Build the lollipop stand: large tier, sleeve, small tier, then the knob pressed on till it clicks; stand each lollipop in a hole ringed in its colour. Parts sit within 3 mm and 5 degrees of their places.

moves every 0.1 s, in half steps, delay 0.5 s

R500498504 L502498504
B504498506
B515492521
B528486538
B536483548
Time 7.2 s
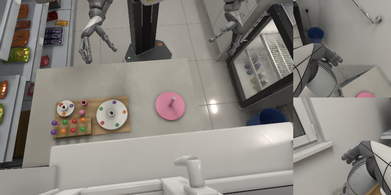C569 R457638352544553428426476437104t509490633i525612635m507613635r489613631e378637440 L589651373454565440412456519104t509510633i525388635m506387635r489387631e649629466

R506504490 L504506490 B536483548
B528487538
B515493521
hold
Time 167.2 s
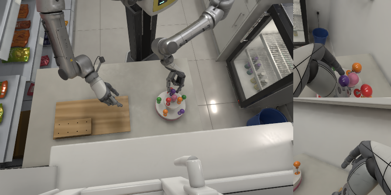C569 R469689322556582488528468409039t512513634i516589635m507547580r489544571e425584390 L538694337485568429404474496018t515473634i516425636m507453580r489457572e587636421

hold
hold
hold
hold
L500484502500504500500t500502500i500498500e496482498
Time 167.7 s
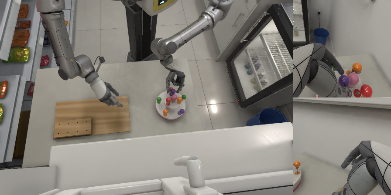C569 R469689322556582488528468409039t512513634i516589635m507547580r489544571e425584390 L538694337487568428404474493023t514477634i517422636m507453580r489457572e586636421

L502470502500510498500t499506500i500494500e500462498
L504470502498520496500e518464503
L504476504498530496500
L506480502500534494500
L506482500500536494500
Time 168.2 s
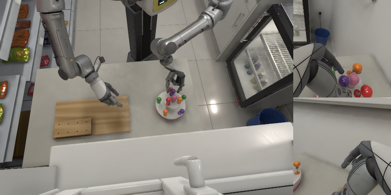C569 R469689322556582488528468409039t512513634i516589635m507547580r489544571e425584390 L538693337486568428404474494024t514477634i517421636m507453580r489457572e586634421

L506484500498536494500
R500498504 L506484498498536494500
L508486494498536496500
L510490493498536496500
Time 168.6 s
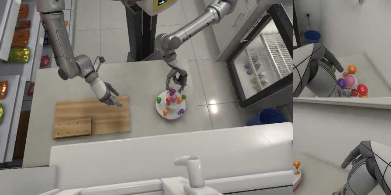C569 R469689322556582488528468409039t512513634i516589635m507547580r489544571e425584390 L539688337475569432403478513032t513483634i516416636m507453580r489457572e593627422

L514494491496536496500
L517496489496536496500
L515496489496536496500
L515498487496536496500
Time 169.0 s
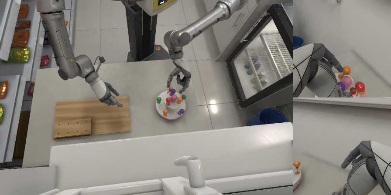C569 R469689322556582488528468409039t512513634i516589635m507547580r489544571e425584390 L539685335460569440410482539033t513483634i516416636m507453580r489457572e603624425

L517498487496536498500
L515498487496536498500
L515498487494536498500
L515498487494536498500
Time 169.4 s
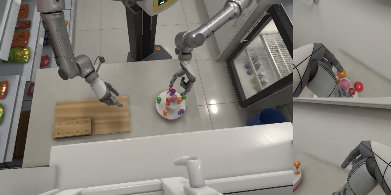C569 R469689322556582488528468409039t512513634i516589635m507547580r489544571e425584390 L542684333448570451423487563033t513483634i516416636m507453580r489457572e612625428

L515496487494534498500
L513496487494534500500
L511498489494536500500
L510502491494536500500
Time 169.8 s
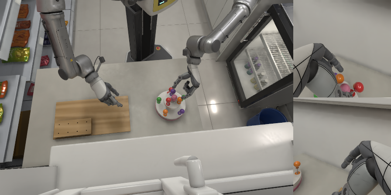C569 R469689322556582488528468409039t512513634i516589635m507547580r489544571e425584390 L544685330438571465443491582033t513483634i516416636m507453580r489457572e618628431

L508506492494536500500
L506510494494534500500
L502512498494528502500
L500510502496520502500
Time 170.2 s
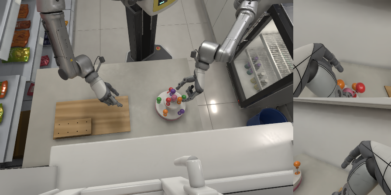C569 R469689322556582488528468409039t512513634i516589635m507547580r489544571e425584390 L546684327433571480467495594033t513483634i516416636m507453580r489457572e621637433

L500504504498510502500
hold
L500498504498500500500
hold
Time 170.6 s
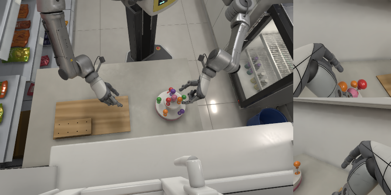C569 R469689322556582488528468409039t512513634i516589635m507547580r489544571e425584390 L548686326430571494491499600033t513483634i516416636m507453580r489457572e618653433

L500500504t501496500i500502500
L500514504t501493500i500505500
L498528504i500509500
L498530502t501495500i500505500
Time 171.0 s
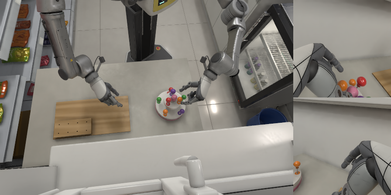C569 R469689322556582488528468409039t512513634i516589635m507547580r489544571e425584390 L548687326429571497495500600033t513483634i516416636m507453580r489457572e617656433

L500522502t501496500i500505500
L500510504t500497499i500504499
Lt501487497i501515497m500500498r500500498
Lt500500499i500501500m500499500r500500499
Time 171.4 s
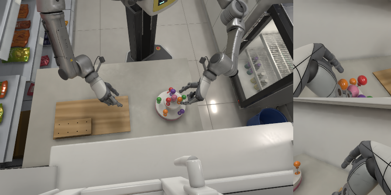C569 R469689322556582488528468409039t512513634i516589635m507547580r489544571e425584390 L548691326429571497495500600024t514477634i517420636m507453580r489457572e616658433

Lt500492498i501507498m500500499r500500499
Lt500492498i501508498m500500496r500500497
Lt500490498i501510497m500500496
Lt500491498i501509498m500500497r500500497
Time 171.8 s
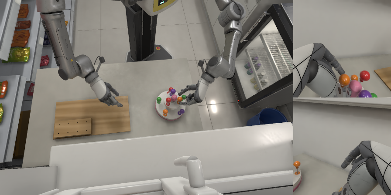C569 R469689322556582488528468409039t512513634i516589635m507547580r489544571e425584390 L548694326429571496495500600014t515471633i517429635m507453580r489457571e615660433

Lt500492499i500507499m500500497r500500497
Lt500494499i500506499m500500497r500500497
Lt499496499i500504499m500500497r500499497
Lt500498499i501502499r500500498
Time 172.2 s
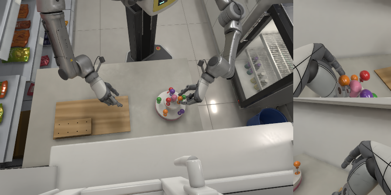C569 R469689322556582488528468409039t512513634i516589635m507547580r489544571e425584390 L548694326429571496495500600012t515469633i517430634m507453576r489456568e615660433

L500498504500498500500t500499500i500501500m500500501r500500501
L500498506500496500500t500499500i500500501
L500496506500496500500t500501500i500499500
hold
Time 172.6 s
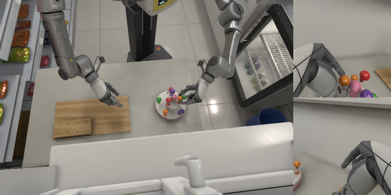C569 R469689322556582488528468409039t512513634i516589635m507547580r489544571e425584390 L548694326429571496495500600012t515469633i517430635m507453572r489456564e615660433

Li500499499
Lt500503500i500497500
Lt499505500i499495500m500500502r500500502
Lt499505501r500500504
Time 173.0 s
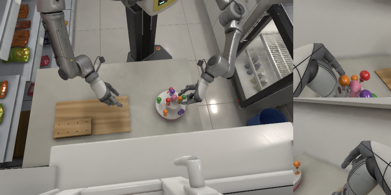C569 R469689322556582488528468409039t512513634i516589635m507547580r489544571e425584390 L547694326429571495493500600013t515470633i517428636m507453573r489456565e616660433

Lt499504501i499497501m500500505r500500504
Lm500501504r500500503
R504498502t500497500i500503500 L502496504i500499500r500500502
R524496501500498500500t499494500i500506500 L506480504500498500500m500500502
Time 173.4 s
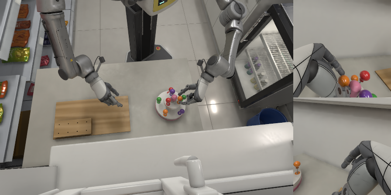C569 R469689322556582488528468409039t512513634i516589635m507547580r489544571e425584390 L547694326429571495493500600018t515473633i517425635m507453574r489456566e616659433

R546496498502494498500t499491500i500509500 L514462505r500500501
R568494495504492496500t499491500i500509500e499518486 L535448514500494500500
R586494494504492494500e497524482 L553440527500490500500
R596492495504490494500e489534479 L562440549500490500500
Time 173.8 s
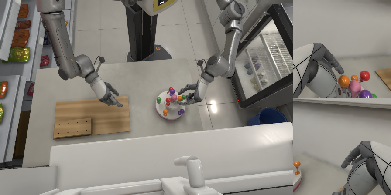C569 R469689322556582488528468409040t512512634i516590635m507547580r489544571e425584390 L548694326429571495493500600023t514477634i516422636m507454579r489456570e617659433

R596492493506490496500 L559442567500490500500
R594494493506490496500t500499500 L554448575500488500500
R590494495504492494500 L552452575500490500500
R580492494502492494500e506542470 L547458566502492500500
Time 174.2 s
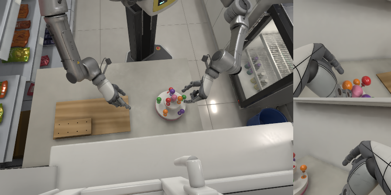C569 R483689320559581494532470410055t511502634i516600636m507547580r489544571e425587387 L555684328430571491488500599024t514477634i516421635m507453580r489456571e625652436

R575490492502492496500 L543460560502492500500
R566494495504494496500 L536474550502492500500
R556498501504494496500 L524494537500494500500
R544500504 L511506523
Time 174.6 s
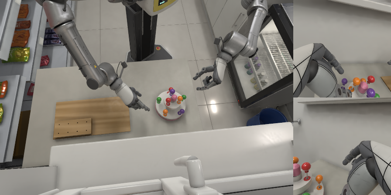C569 R505689318562579502538473412056t510501634i516601635m507547580r489544571e421597383 L567673342431571484479501598024t514477634i516421635m507453580r489456571e643639449

R536502504500498498500 L503504510502500500500
R532502506 L498500504
R532502508 L498498502500500500500
R530504510e533500484 L500498504
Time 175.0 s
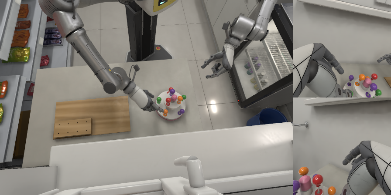C569 R519688317564577508542474413057t510501634i516601635m507547580r489544571e431598376 L575668352432571480473501596024t514477634i516421635m507453580r489456571e651632459

R528504509e537496484
R522502509
hold
hold
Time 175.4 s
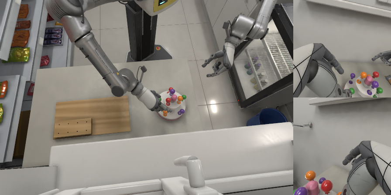C569 R527689317564576509543474413057t510501634i516601635m507547580r489544571e435599372 L575669353432571480472500596024t514477634i516421635m507453580r489456571e651632460

hold
hold
R506498500
R512496497
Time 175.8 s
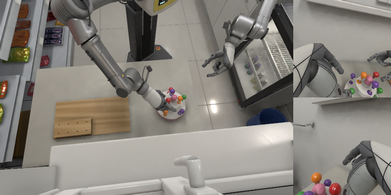C569 R531690318564576509543474413057t510501634i516601635m507547580r489544571e439599371 L576669353432571480472500596024t514477634i516421635m507453580r489456571e651632460

R510496497
R506496498
R502498500
R502498500
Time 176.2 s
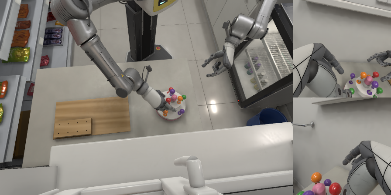C569 R532690318564576509542474413057t510501634i516601635m507547580r489544571e440599370 L575669353432571480472500596024t514477634i516421635m507453580r489456571e651632460

R502496500
R504496500
hold
R502498502
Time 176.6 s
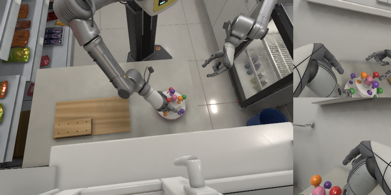C569 R533690317564576509543474413057t510501634i516601635m507547580r489544571e442598370 L575669353432571480472500596024t514477634i516421635m507453580r489456571e651632460

hold
hold
R500498502
hold
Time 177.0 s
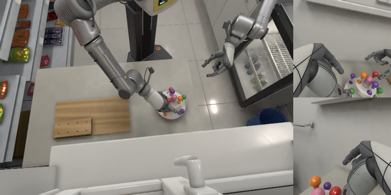C569 R534690316564576509543474413057t510501634i516601635m507547580r489544571e443598369 L575669353432571480472500596024t514477634i516421635m507453580r489456571e651632460

R502496502
hold
R498498508
R493498514
R495498524
R500498532e494500502
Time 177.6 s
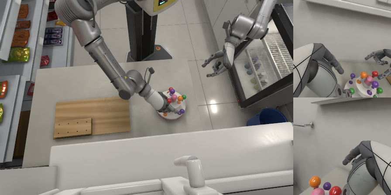C569 R534690316564576509543474413057t510501634i516601635m507547580r489544571e443598369 L575669353432571480472500596024t514477634i516421635m507453580r489456571e651632460

R508498534e504496500
R516498533e510498497
R517500523
R511498511
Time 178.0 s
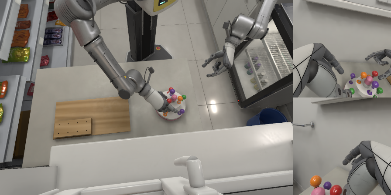C569 R533690317564576509542474413057t510501634i516601635m507547580r489544571e440599370 L575669353432571480472500596024t514477634i516421635m507453580r489456571e651632460

R508498506
R506498506
R506498506
R506496504
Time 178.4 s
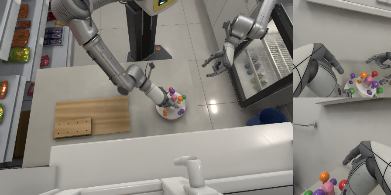C569 R535690324564576508542474413057t510501634i516601635m507547580r489544571e440599370 L575669353432571480472500596024t514477634i516421635m507453580r489456571e651632460

R506496504
hold
R504498504
hold
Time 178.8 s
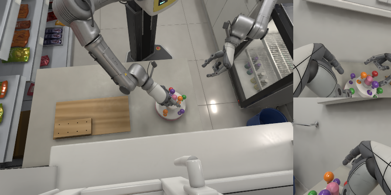C569 R537690324564576509542474413057t510501634i516601635m507547580r489544571e441599370 L575669353432571480472500596024t514477634i516421635m507453580r489456571e651632460

hold
hold
R496498504
R488498501
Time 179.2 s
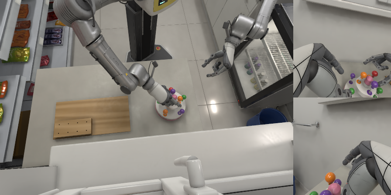C569 R538690324564576509543474413057t510501634i516601635m507547580r489544571e442598369 L575669353432571480472500596024t514477634i516421635m507453580r489456571e651632460

R474494499e496492506
R462492498e494484510
R456490502e483488513
R450494505
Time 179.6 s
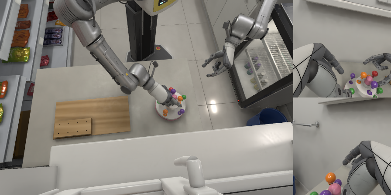C569 R538690324564576509543474413057t510501634i516601635m507547580r489544571e442598370 L575669353432571480472500596024t514477634i516421635m507453580r489456571e651632460

R439496509
R431498513
R417500516e452498534
R407502519e468482534
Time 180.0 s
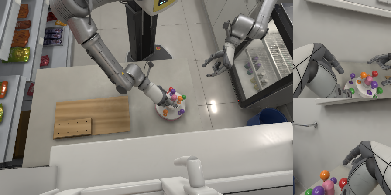C569 R530689324564576509542474413057t510501634i516601635m507547580r489544571e438597372 L575669353432571480472500596024t514477634i516421635m507453580r489456571e651632460

R403502521e493464528
R401502523
R401502523
R399504521
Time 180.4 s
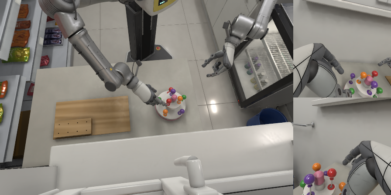C569 R515689325565576508542474413057t510501634i516601635m507547580r489544571e425598379 L575669353432571480472500596024t514477634i516421635m507453580r489456571e651632460

R401504521
R409502519
R425500516
R443500513
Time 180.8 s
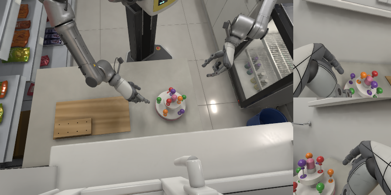C569 R494691330564576508542474413057t510501634i516601635m507547580r489544571e425589385 L576669353432571480472500596024t514477634i516421635m507453580r489456571e652632460

R470500508
hold
hold
hold
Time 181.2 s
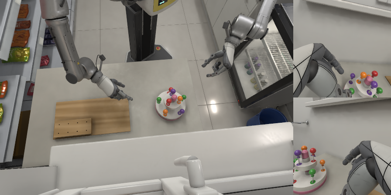C569 R474692333564576508542474413057t510501634i516601635m507547580r489544571e426586387 L575669353432571480472500596024t514477634i516421635m507453580r489456571e651632460

hold
hold
hold
hold
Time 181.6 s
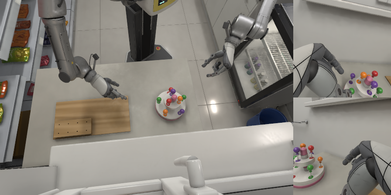C569 R470692334564576509542474413057t510501634i516601635m507547580r489544571e426586387 L575669353432571480472500596024t514477634i516421635m507453580r489456571e651632460

hold
hold
hold
hold
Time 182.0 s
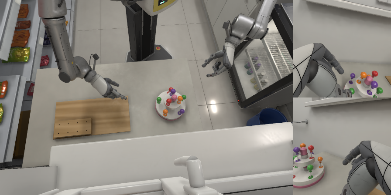C569 R470692334564576509543474413057t510501634i516601635m507547580r489544571e426586387 L575669353432571480472500596024t514477634i516421635m507453580r489456571e651632460

hold
hold
hold
hold
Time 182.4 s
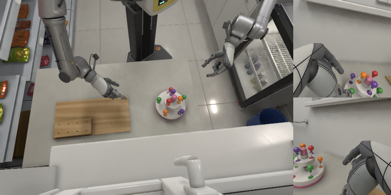C569 R470692334564576509543474413057t510501634i516601635m507547580r489544571e426586387 L575669353432571480472500596024t514477634i516421635m507453580r489456571e651632460

done
